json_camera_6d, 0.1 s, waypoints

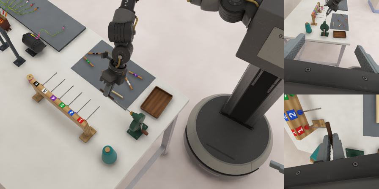R -146 -8 1288, -34 74 57, 53 -35 77, 7. L 407 161 904, -77 -31 56, 61 -62 50, 110. Camera 1286, 1 -45 -89
{"right": {"position": [-0.146, -0.008, 1.288], "rotation": [-0.773, -0.571, 0.277, 0.534, -0.349, 0.770], "gripper": 0.007}, "left": {"position": [0.407, 0.161, 0.904], "rotation": [-0.187, -0.726, -0.661, 0.606, -0.615, 0.504], "gripper": 0.110}}

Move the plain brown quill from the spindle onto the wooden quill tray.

{"right": {"position": [-0.081, -0.013, 1.307], "rotation": [-0.874, -0.460, 0.155, 0.389, -0.472, 0.791], "gripper": 0.000}, "left": {"position": [0.407, 0.161, 0.904], "rotation": [-0.187, -0.726, -0.661, 0.606, -0.615, 0.504], "gripper": 0.110}}
